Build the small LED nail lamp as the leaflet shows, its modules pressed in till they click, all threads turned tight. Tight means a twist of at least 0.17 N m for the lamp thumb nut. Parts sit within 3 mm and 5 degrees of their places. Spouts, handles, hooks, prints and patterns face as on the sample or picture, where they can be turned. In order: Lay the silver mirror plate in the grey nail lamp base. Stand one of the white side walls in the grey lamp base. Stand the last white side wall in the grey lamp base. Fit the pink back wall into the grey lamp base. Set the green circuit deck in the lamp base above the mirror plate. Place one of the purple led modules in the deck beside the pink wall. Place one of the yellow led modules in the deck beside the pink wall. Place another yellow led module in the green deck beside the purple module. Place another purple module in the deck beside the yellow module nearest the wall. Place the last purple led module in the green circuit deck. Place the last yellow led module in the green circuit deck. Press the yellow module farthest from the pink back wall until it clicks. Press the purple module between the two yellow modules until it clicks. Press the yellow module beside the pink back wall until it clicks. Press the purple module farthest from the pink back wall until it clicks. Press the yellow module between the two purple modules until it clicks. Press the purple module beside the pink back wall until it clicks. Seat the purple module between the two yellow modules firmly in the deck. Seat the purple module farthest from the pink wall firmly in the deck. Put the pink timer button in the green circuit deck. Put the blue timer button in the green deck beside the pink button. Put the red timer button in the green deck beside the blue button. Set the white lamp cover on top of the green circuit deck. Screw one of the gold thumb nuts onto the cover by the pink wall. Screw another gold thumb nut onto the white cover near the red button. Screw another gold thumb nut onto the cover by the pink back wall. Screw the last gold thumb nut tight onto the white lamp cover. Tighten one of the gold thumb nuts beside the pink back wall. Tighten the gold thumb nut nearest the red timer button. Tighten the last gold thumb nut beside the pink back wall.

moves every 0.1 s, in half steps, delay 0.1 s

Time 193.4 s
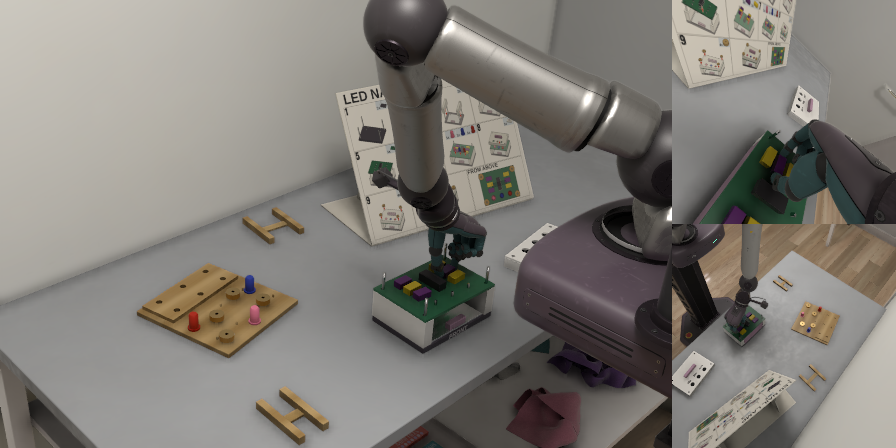C529 R555701575500600501567499574015t515525624i515566626m507544574r490540566l479539560e525576507

Rt502516496i503486495m500500497r500500497l501500497
Rt502517496i503484495m500500497
Rt501517496i502483495m500500497r500500497l501501497
R500498500498506500500i502484495m500500497r500500497
R500498500498512500500m500500497l501500498
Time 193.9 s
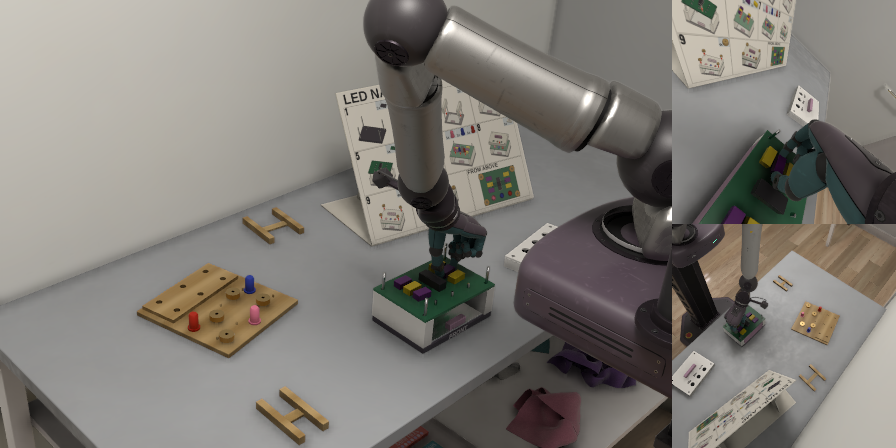C529 R555701575500600500567499574012t515527624i516565625m507544571r490540563l479539557e525576507

R502498500500518500500m500500497r500500497l500500498
R502498500500522500500
R502498500500522500500t503516496m500500497r500501497l500500498
R502498500500522502500
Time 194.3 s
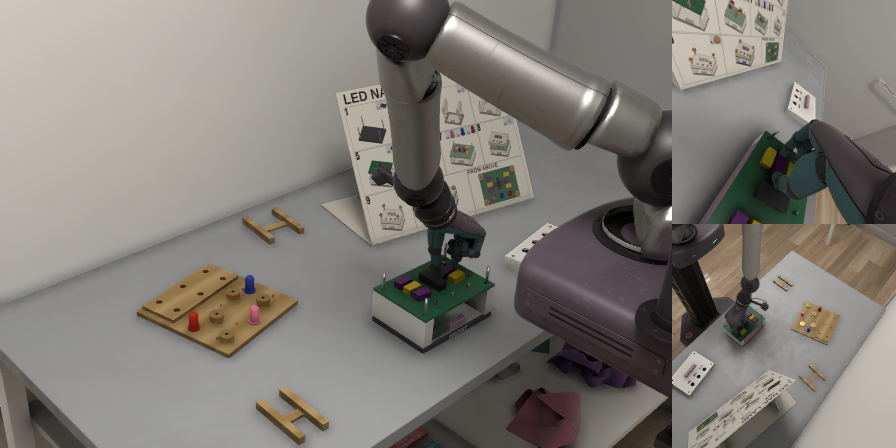C529 R555701575501600500573499569012t513528624i516565625m507544567r490540560l479540554e526575509

R502500500500516502500m500500497r500501498l500501498
hold
hold
Rt505516496m500501498r500501499l500501499
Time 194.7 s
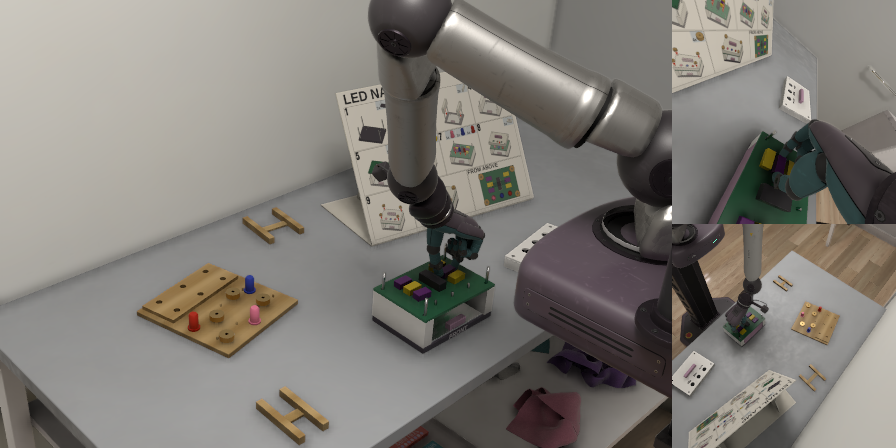C529 R555701575500600500579500561012t513528624i516565625m507544565r490541558l478540552e526574510

hold
hold
Rt502508498i501492498m500500501
Rt499500500i500499500m500499501r500499500
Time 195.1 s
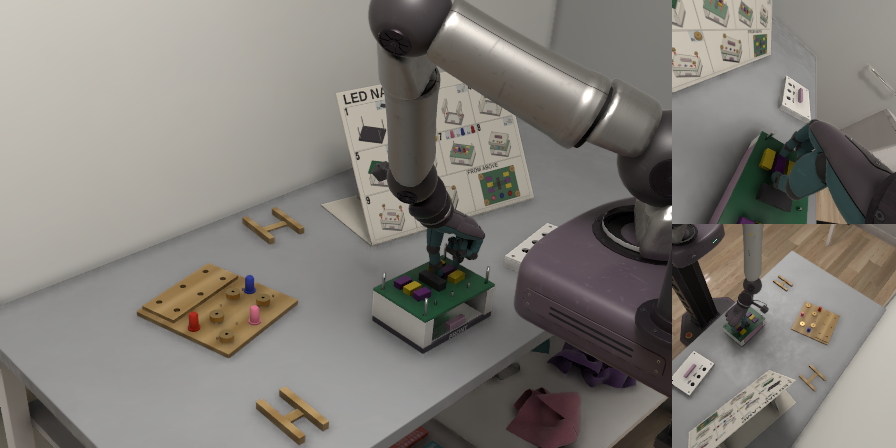C529 R555701575500600500579500561012t514528624i516565625m507545562r490542556l478542551e526574511

Rt499498500i500502500
Rt500496500i500504500
Rt501494500i500505500m500500503r500499502l500499501
Ri500505500m500500506r500499503l501497503
Ri499502500m500499507r500502506l500499504
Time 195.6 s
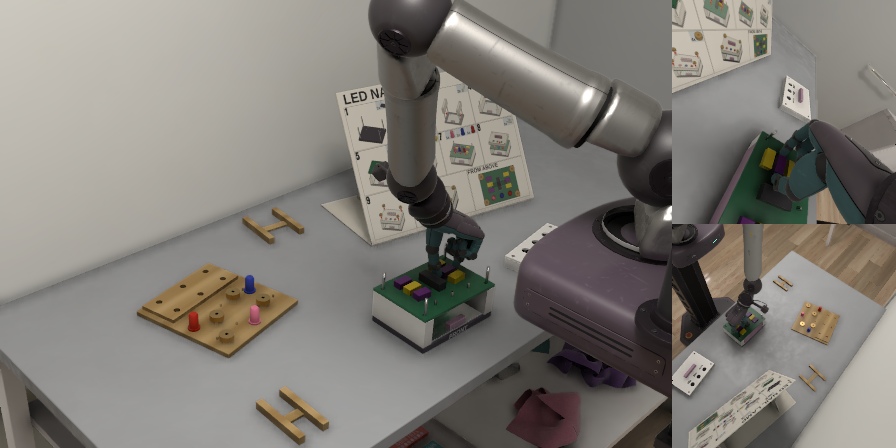C529 R555701575500600500579500561017t514525624i516570626m507544564r490540557l478541551e526574511

Rt501496501m500499507r500500506l501499503
Rt502495501
Rm499500503r500499503l500500502
Rt502495500r500500502l500500502
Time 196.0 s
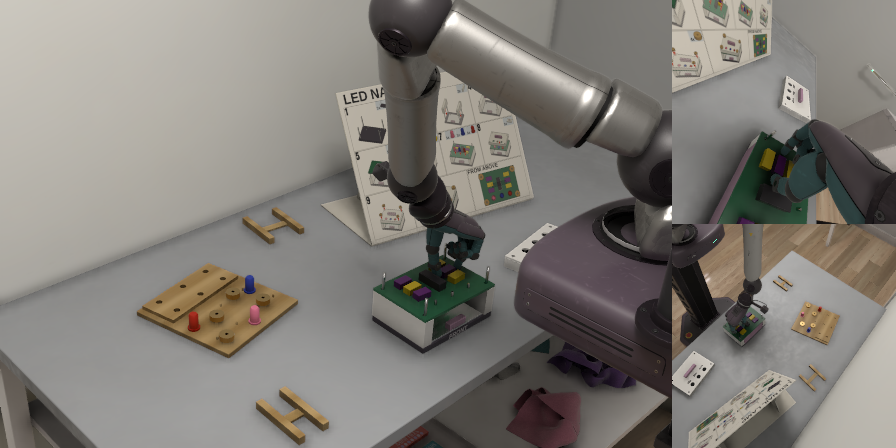C529 R555701575500600500580500561019t514524624i515572626m507543573r490540564l479539555e526574511

hold
Rt501494500m500501501r500500501l500500502
hold
R500496500l500500502
R500480500t501493501
R499462496
R493452483l501500501
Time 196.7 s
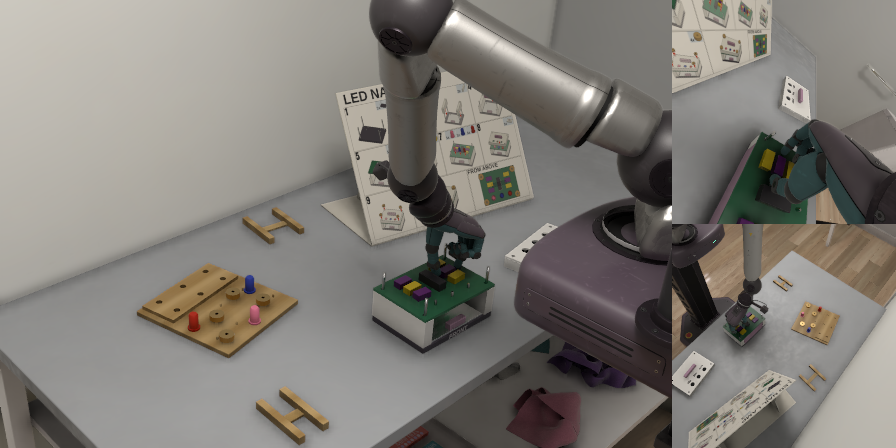C529 R555701575500600500580500561020t516522624i515572626m506544574r490540566l478539559e527574511

R483456467
R469468445500502500500t499503500
R457484429t499504500
R452498422t499504500e501490443
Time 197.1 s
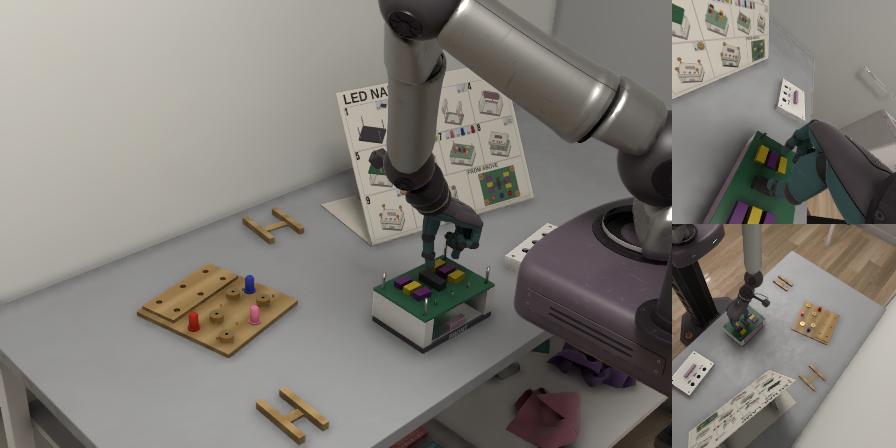C529 R552694571500600500580500561025t516517625i515572626m506544574r490540566l479539560e529567505

R455508428500502500500
R466516444
R478520462
hold
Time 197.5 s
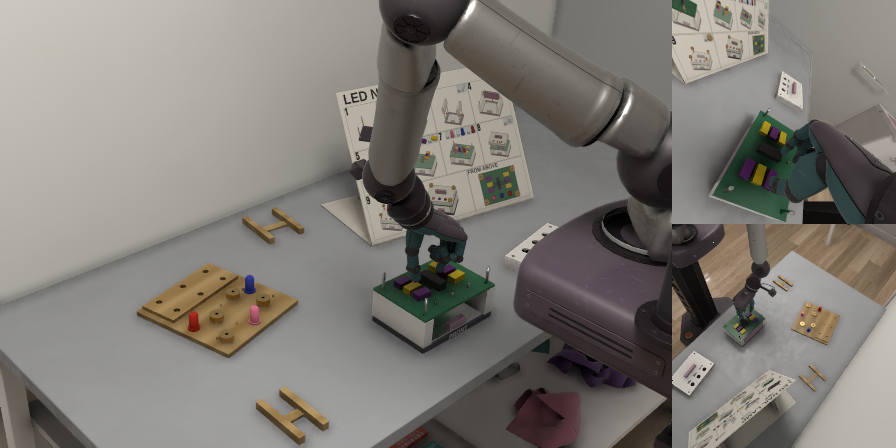C529 R545694560500600501580500560022t515521625i515572626m506544574r490540566l479539560e528566496

R498510490
hold
hold
hold
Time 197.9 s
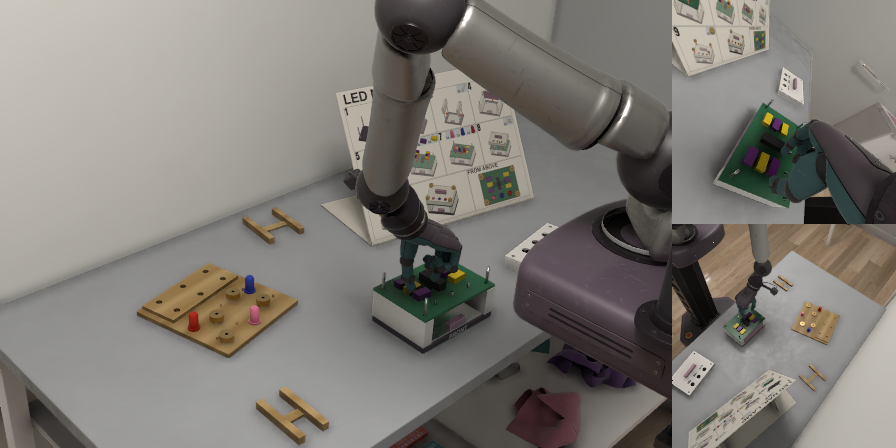C529 R543696557500600500580500559022t515521625i515572626m506544574r490540566l479539560e527568495

R500508500
R500516500
R500524500
R502526500
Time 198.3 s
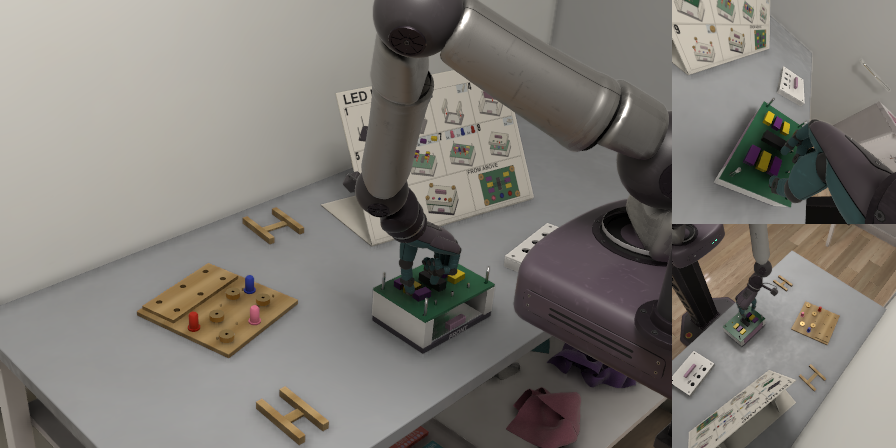C529 R543698557500600500580500559022t515521625i515572626m506544574r490540566l479539560e527569495

R502520500
hold
hold
R504500501t500506500i500494500
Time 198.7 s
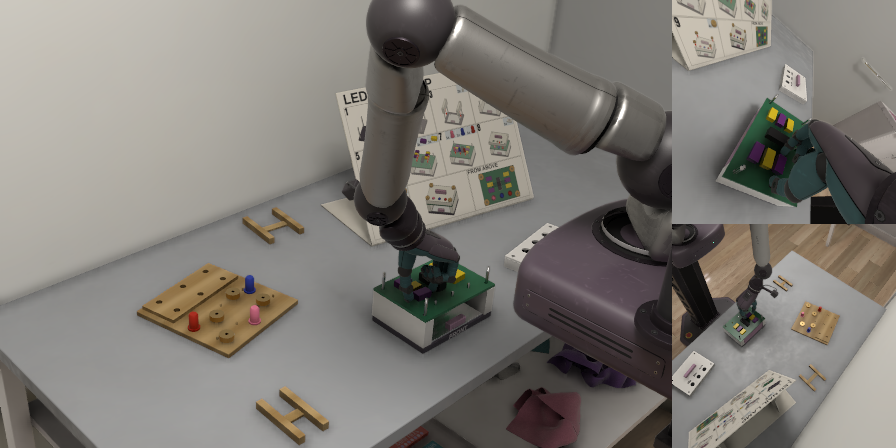C529 R543701557500600500580500559021t515521625i515572626m506544574r490540566l479539560e525572495

hold
Rt500506500i500494500
Rt500506500i500499500
Rt500503499i500496499
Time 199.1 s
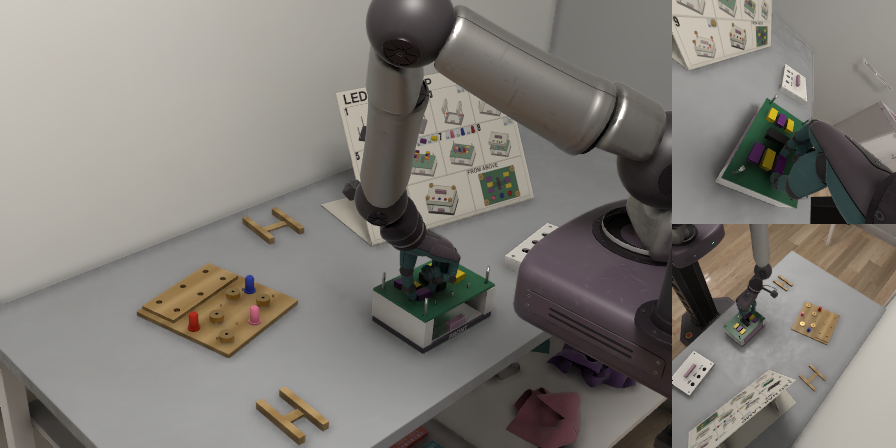C529 R543701557500600500580500559014t515527625i515567626m506544574r490540566l479539560e525572495

Rt500509497i501489497m500500498r500500499l500500498
Rt501515495i502483495m500500497r500500497
Rt501517495i503482495m500500497l500500497
Ri503482495m500500497r500500497
R502498500498494500500m500500497r500500497l501500498
R502498500498488500500m500500497l501501498
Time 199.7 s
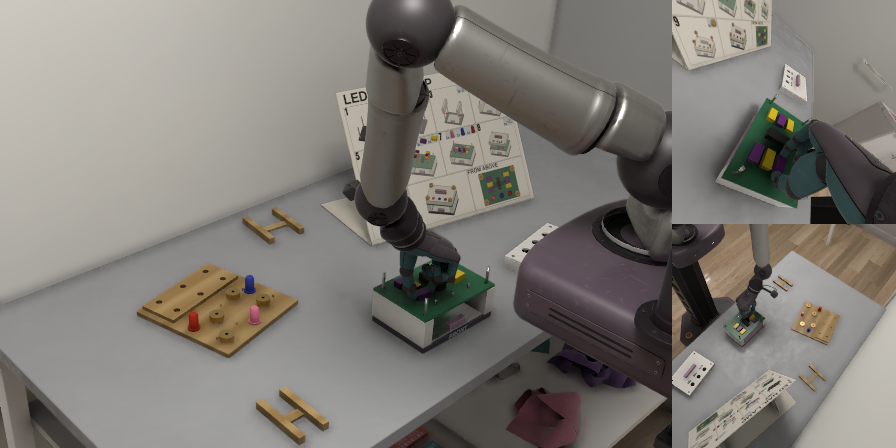C529 R543701557500600500580500559012t515528624i515565625m506544571r490540563l479540557e525572495

R502498500500482500500t501517495m500500497r500500497l501501498
R502498500500480500500
R502498500500480500500m500500497r500500497l500500498
R500498500500480500500
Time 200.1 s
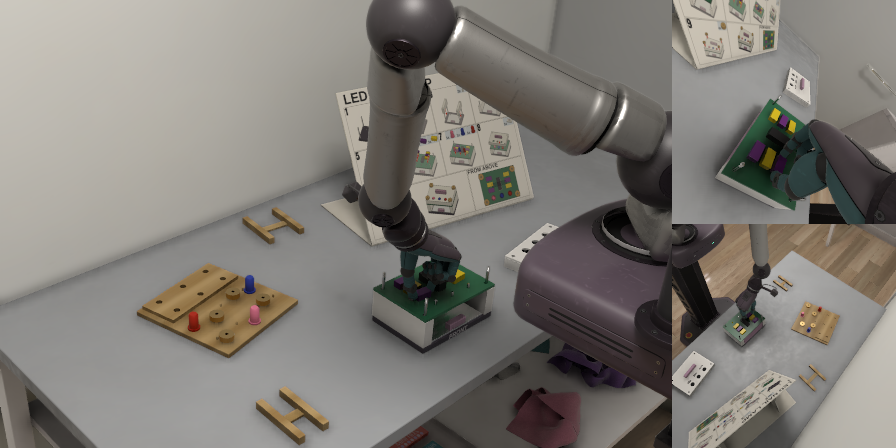C529 R543701557500600500576500565012t516528624i515565626m506544567r491540560l479540555e525572494

Rm500500497r499501498l500500498
R502498500500492502500
hold
Ri503482494m500501499r500501499l500501499
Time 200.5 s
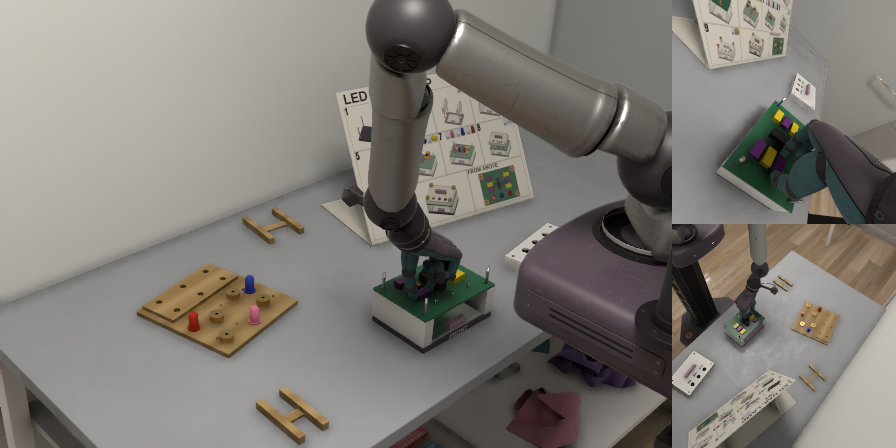C529 R543701557500600500570500571012t517528624i515566626m506544564r490541557l479541553e525573492

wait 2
Rt499508498i501491498
Rt500501500i500500501m500499500r500499501l500499500
Rt500498500i500502500
Rt500496500i500504500
R502500500t499494500i500505499m500500502r500500502l500500502
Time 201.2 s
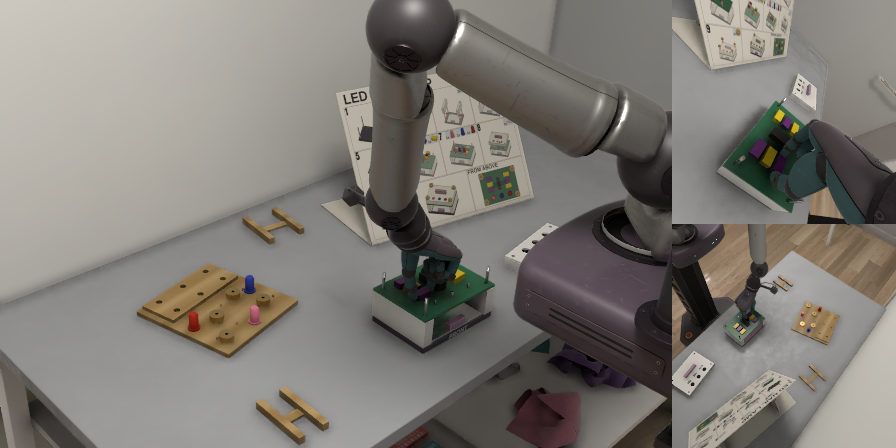C529 R543701557500600500569500572014t517527624i515568626m506544563r490540557l478541552e525572492

Ri500505499m500500506r500500502l501498503
Rt499497500i500502500m500499508r500500504l501499505
Rm500499507r500500504
Rt499500500m500500505l500500503
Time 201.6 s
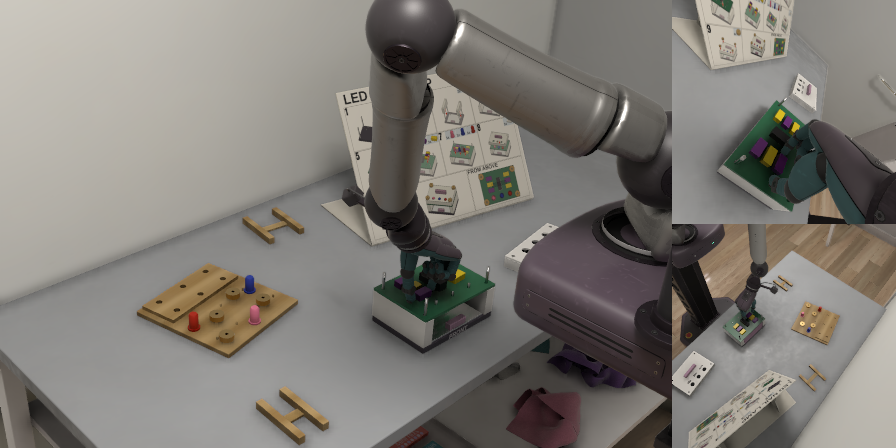C529 R543701557500600500569500572021t516522624i515572625m507544567r490540559l478540554e525573492

Ri501500500r500500502
Rr500500502l500500502
Rm500500501r500500502
Rr500500502
Rr500500502l500500501
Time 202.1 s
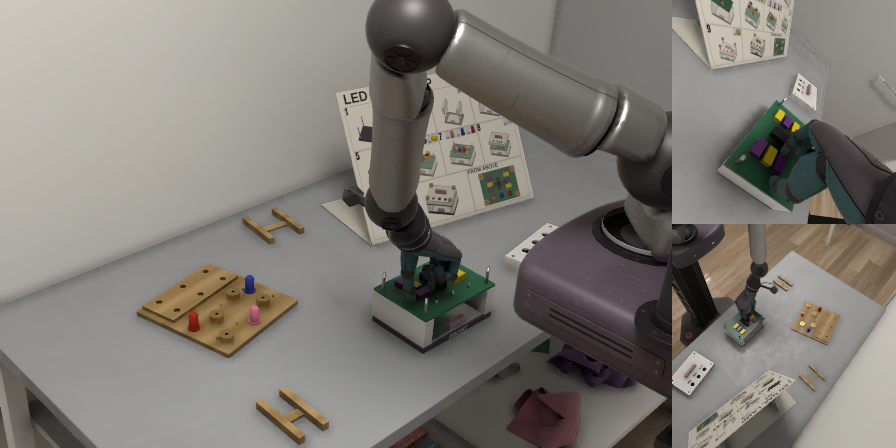C529 R543701557500600500569500572021t515521624i516572626m507543574r490540565l478539559e525573492

R502496500i499500499
R502486502
R502476502i499500500
R504470499
R504472499
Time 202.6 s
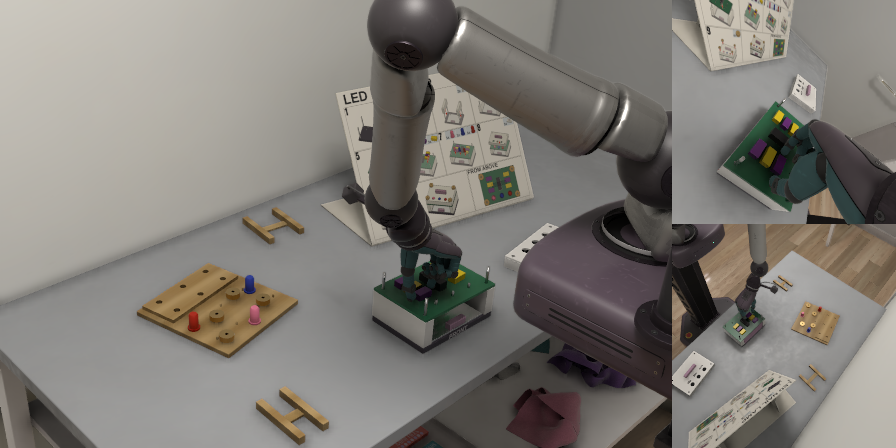C529 R543700557500600500569500572021t515521624i515572625m507543574r490540566l478539560e526571492

hold
hold
hold
R502496500
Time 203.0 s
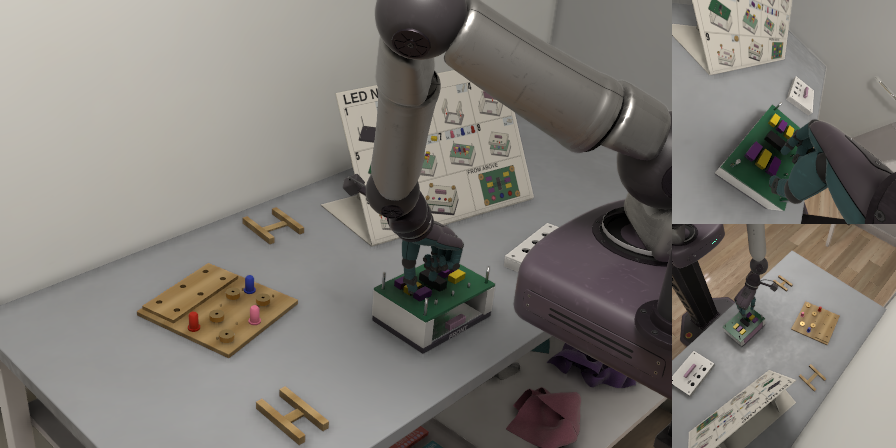C529 R543696557500600500569500572021t515521624i515572625m507543574r490540566l478539560e527568491

hold
hold
Rt500499500i500501500m500500501
Rt500492501i501510502m499501512
Rt500480501i503521501m498513534
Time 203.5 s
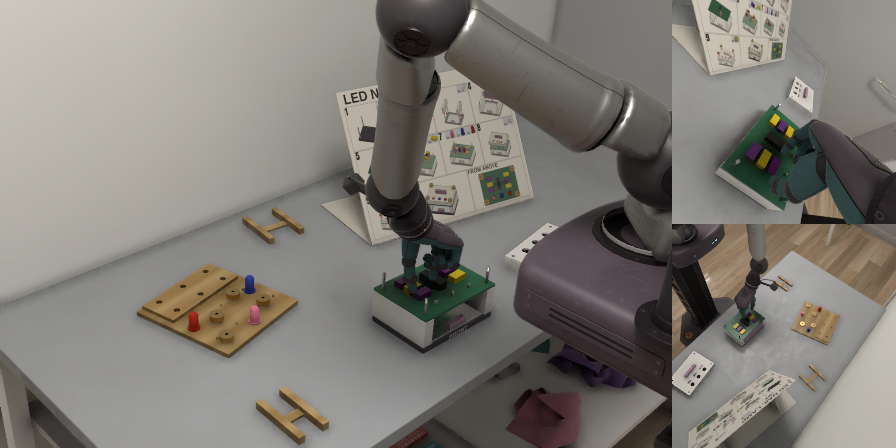C529 R543696557500600500569500572021t515521624i515572625m507543574r490540566l478539560e528568491

Rt500472499i507528499m498542547
Rt500474498i505522498m499554539
Ri506514498m502549518
Rm502528503
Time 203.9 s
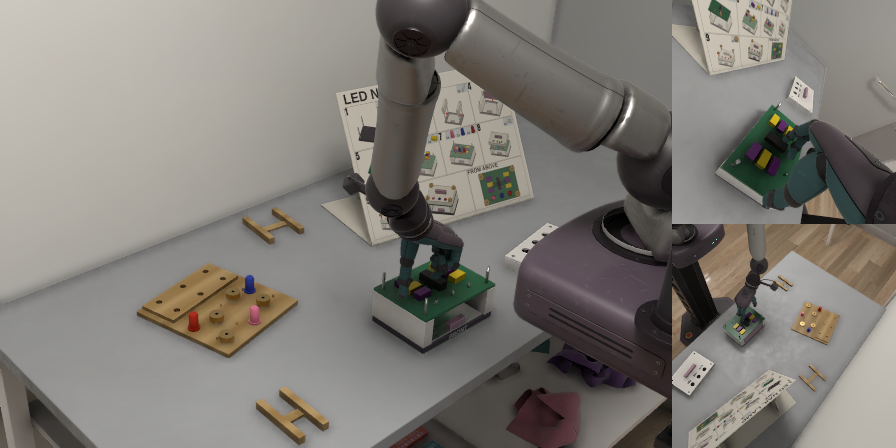C529 R543696557500600500569500572079t515495625i520601626m504578622r490540566l478539560e527568491

Rm502513499
hold
hold
hold
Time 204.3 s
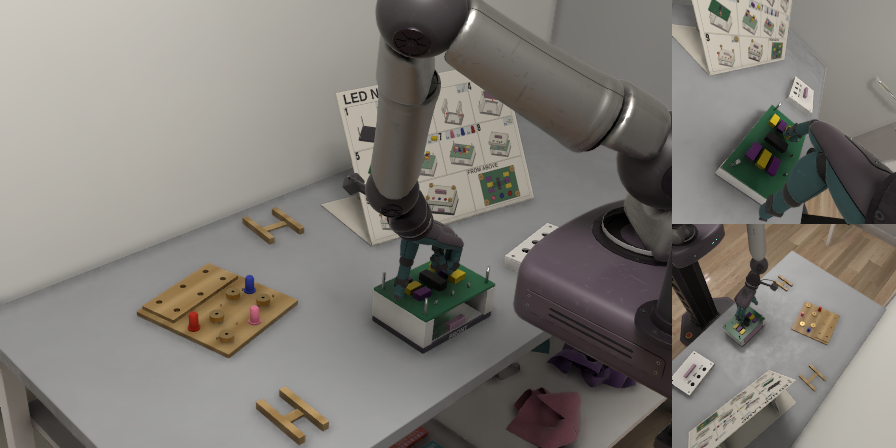C529 R543696557500600500569500572096t515488623i524606624m506606626r490540566l478539560e527568491

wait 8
R490492500t500513501i500488501m500491500
R474484501500502500500t500516501i500484501m500488500
R453474499500506500500t500515501i500486501m500488500
R438468498500508500500t500512500i500488500m500488500
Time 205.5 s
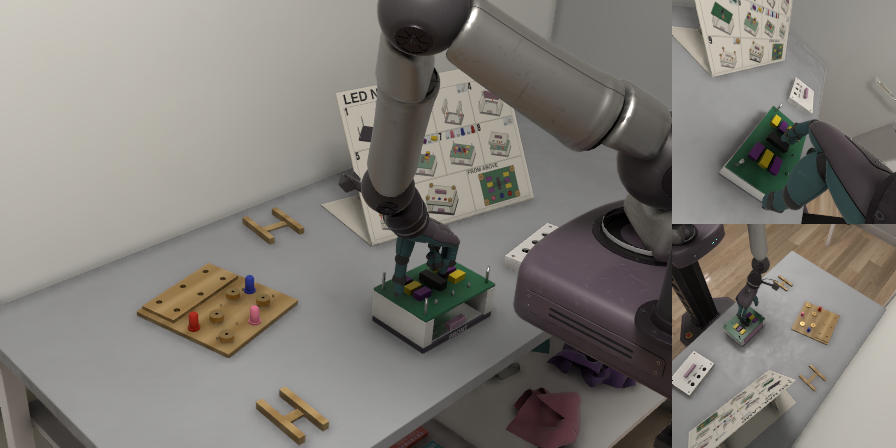C529 R540695557500600500570500572079t515501624i524592625m507597625r490540566l478539560e528567491

R422468497500510500500t500514500i500488500m500488500
R410470498500512502500t500514500i500489500m500488500
R402474497500512502500t500512500i500488500m500488500e498502513
R400480498500512502500t500510500i500488500m500488500
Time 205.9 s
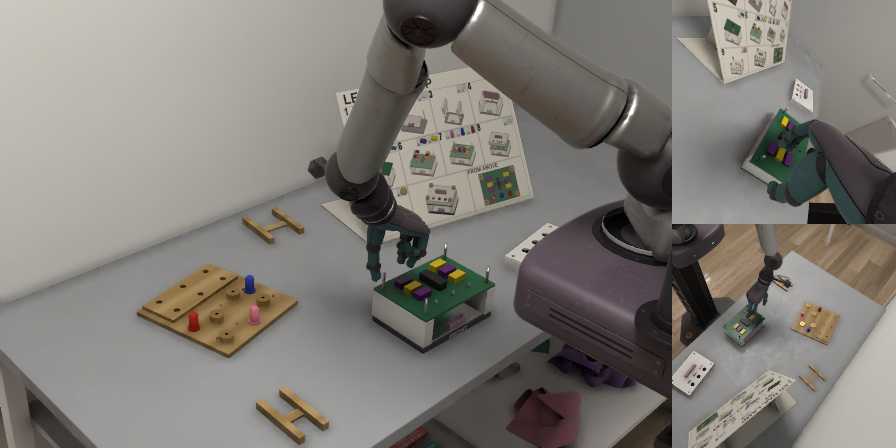C529 R530690557500600500573500568053t515514624i524580625m507585625r490540566l478539560e529565491

R398488498500512502500t500509500i500489500m500488500
R398496498498512502500t500504500i500495500m500489500
R397506496498514502500t500503500i500497500m500495500
R398512498500514500500i500498500m500499500
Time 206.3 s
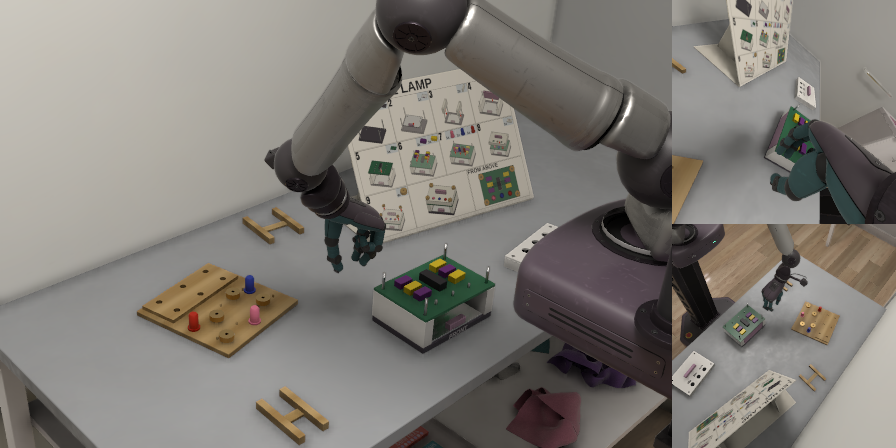C529 R513688556499600500578500563029t515525625i524568626m507570626r490540566l478539560e528567493

R400520498500512500500t501507498i500495499m500498499r500500499l501500499
R400528498500512502500t500503499i500498499r499500500l501500500
R404536497500512502500t501508498i500496499m499494498r500500498l501500498
R408542498500512502500t500500501i500501500m500499500r500500501l500500501
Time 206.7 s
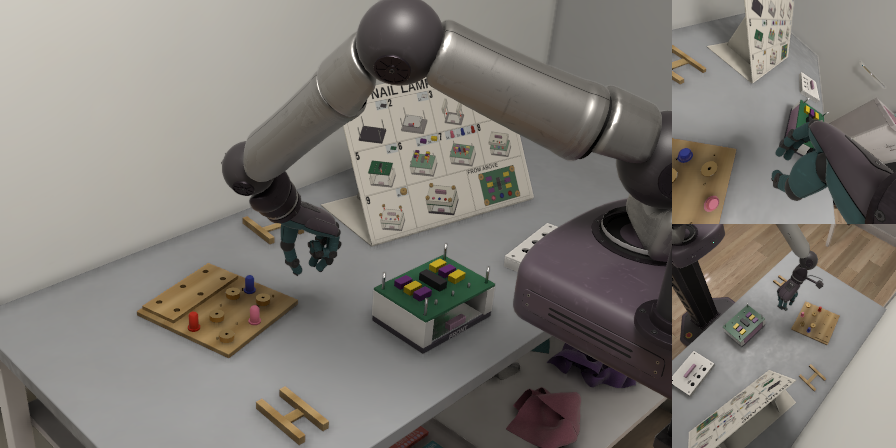C529 R494692556499600501583500556020t515530623i524564625m507566625r490540566l479539559e523578496

R418548496498510502500t500506499i500498500m500498500r500500498l500500499
R428550498498508502500t499495501i500503501m500502501r500500501l500500501
R442548497500506502500m500502501
R455544499500506502500
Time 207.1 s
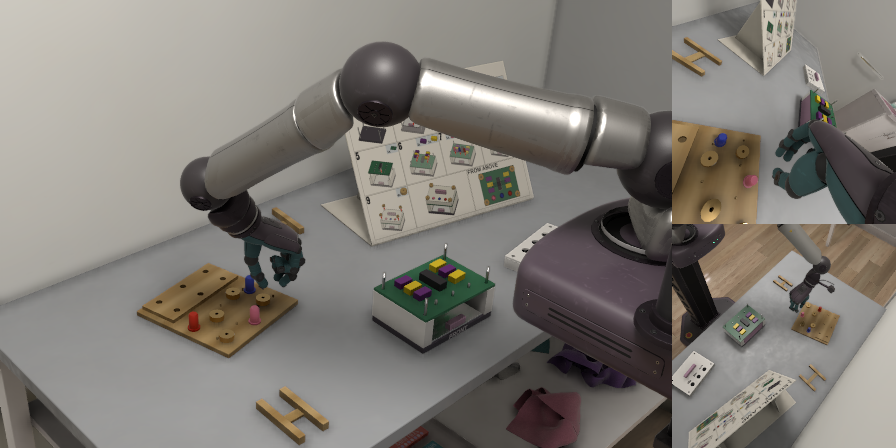C529 R480699556499600500586501551018t515531623i524564625m506565625r490540565l479539559e519592501

R471536500
R482528500i500501500
R492518500
hold
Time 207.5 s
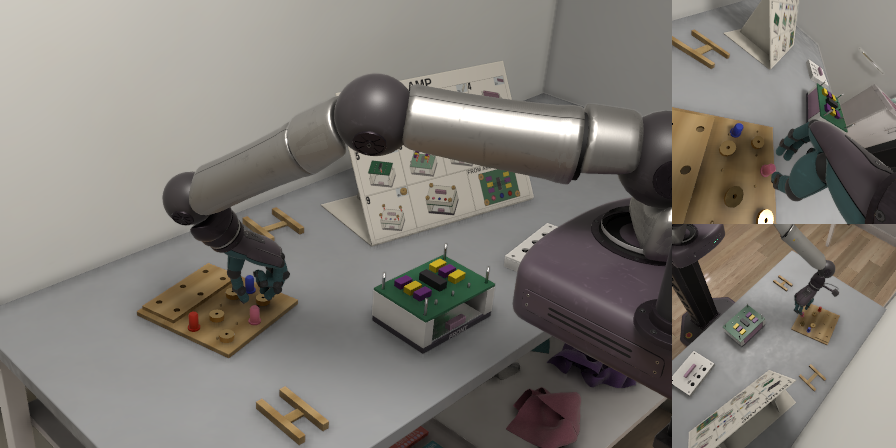C529 R475705556499600501587501550024t514527624i524566625m506566625r490540566l479539559e518603504

hold
hold
hold
R504512499
R504526499
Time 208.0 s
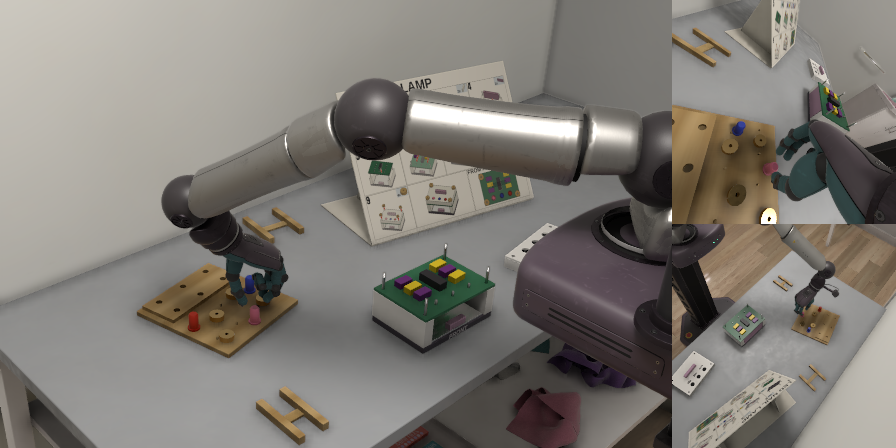C529 R474706556498600500587501549024t514527624i524566625m506566625r490540566l479539559e518605504

R504534499
R502532500
R502520500
hold
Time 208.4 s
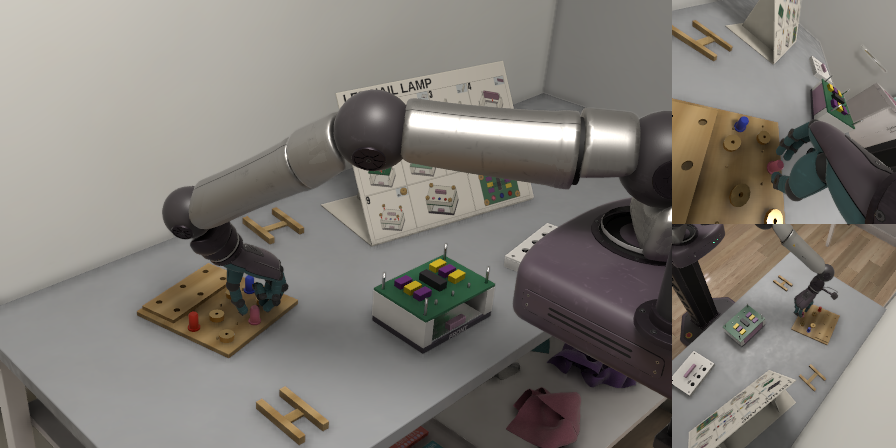C529 R475711556498600500587501549024t514527624i524566625m506566625r490540566l479539559e518609505

R502502500
Rt501504500i500495500m500495500
hold
Rt500504500i500495500m500495500
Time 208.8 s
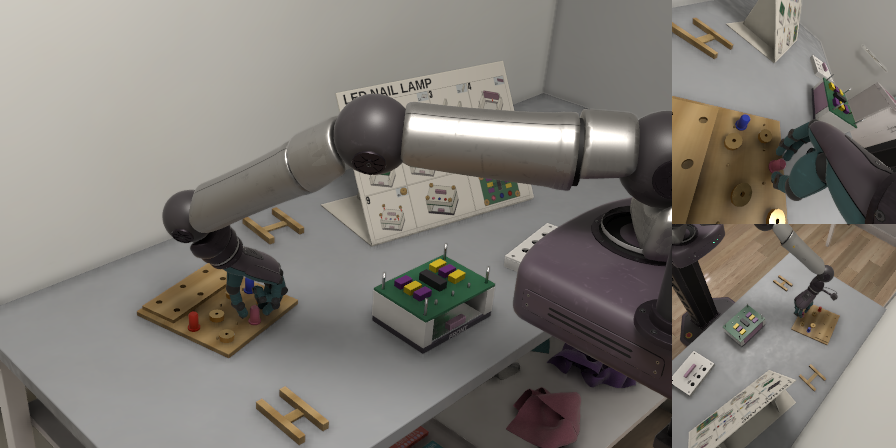C529 R474712556498600500587501550020t515529624i524564626m506564625r490540566l479539559e518611505

Rt500503500i500494500m500495500
Rt500503500i500495500m500495500
Rt500503501i500494500m500495500
Rt500499501i500494500
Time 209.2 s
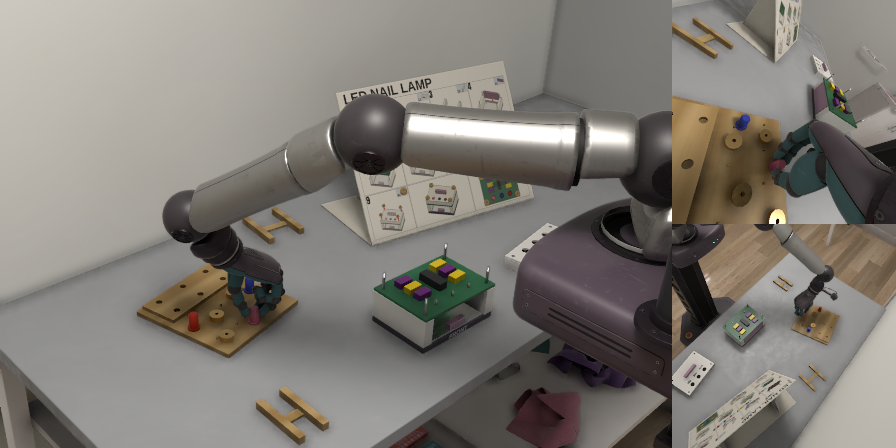C529 R474712556498600500587501550012t515532624i524558626m506559626r490540566l479539559e518611505

Rt500501499i500498499m500498499
Rt501506498i499498499m500497499r500500499
Rt501512496i499498498m500496498r500500497l500500497
Rt501514496i499496498m500495497l501500497
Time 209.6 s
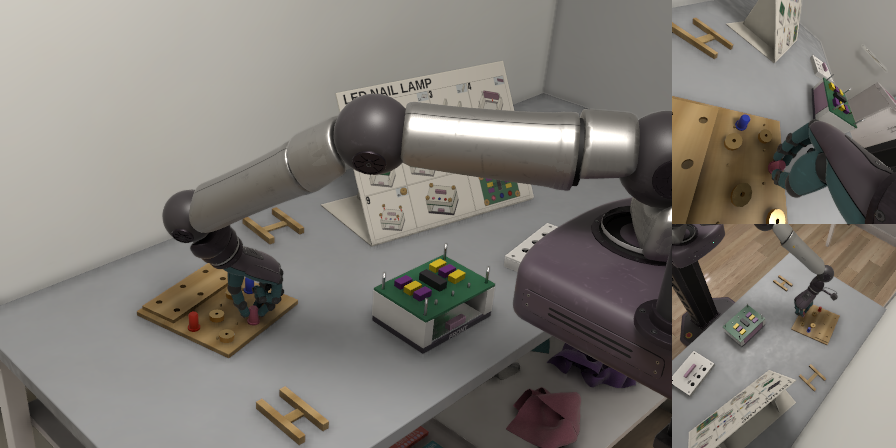C529 R474712556498600500587501550010t515532624i524556626m506557626r490540565l479539559e518611505

Rt501512497i499495498r500500497
Ri499494498m499494497r500500497l501501498
Rl500500498
Rr500500497l500500498
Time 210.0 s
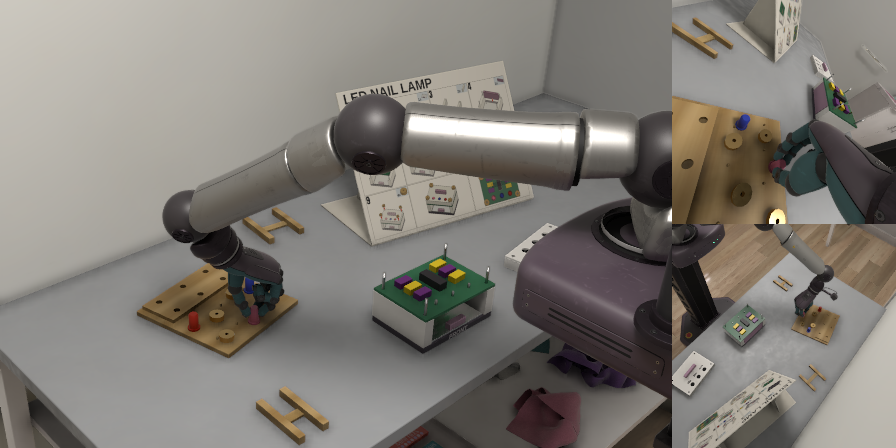C529 R474712556498600500587501550008t515534624i524556625m507557625r490540562l479539556e518611505

Rr500500497l500500498
hold
R504486501r500501497l500501498
R506466501
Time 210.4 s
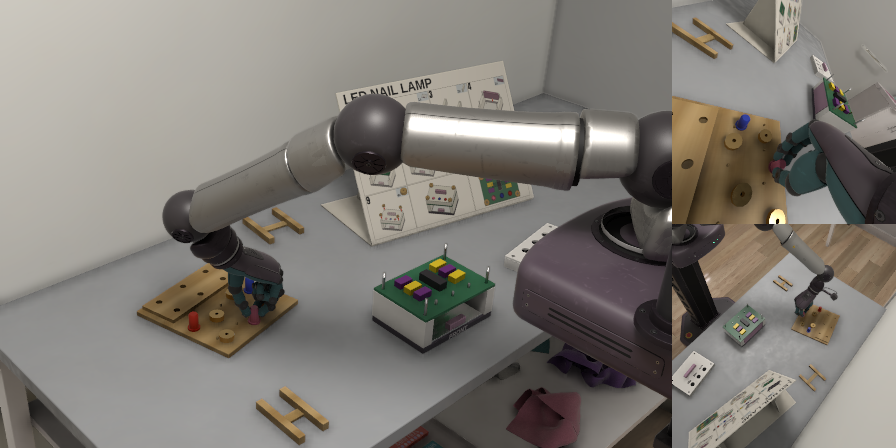C529 R474712556498600500587501550008t515534624i524556625m506557625r490540559l479540553e518611505

R522446500
R548432496r499501499l500501499
R581430496
R611430494
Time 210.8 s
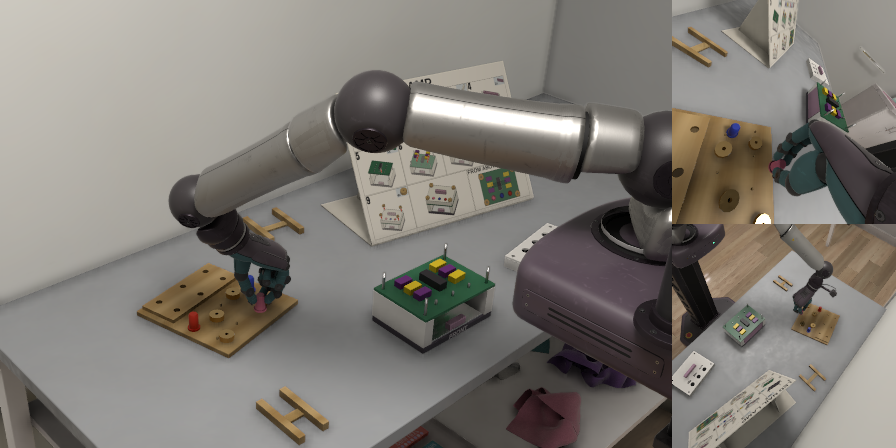C529 R478704556498600500587501550008t515534624i524556625m506557625r490541557l478541552e518602503

R629434494t500511497r500502499l500501499
R641440492500500498500
R647446493
R649452492
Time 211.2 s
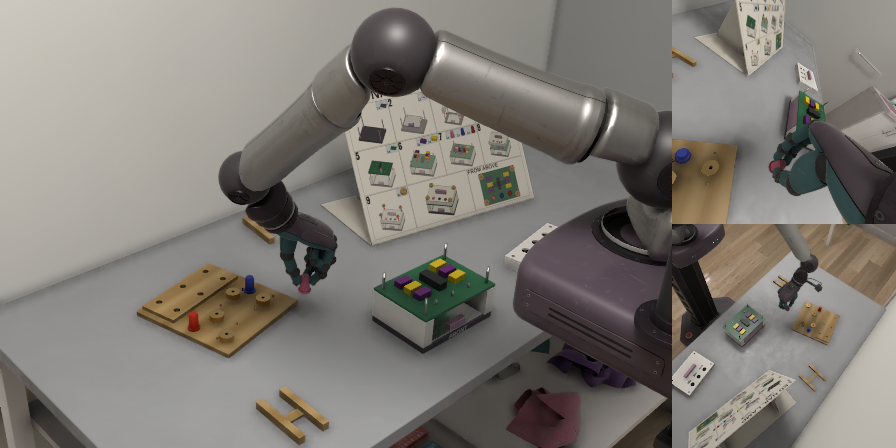C529 R498694555498600500587502550008t515534624i524556625m506557625r490543556l478542551e522581497

R651456492
R651464492
R651472492499502496500e537436492
R651482492
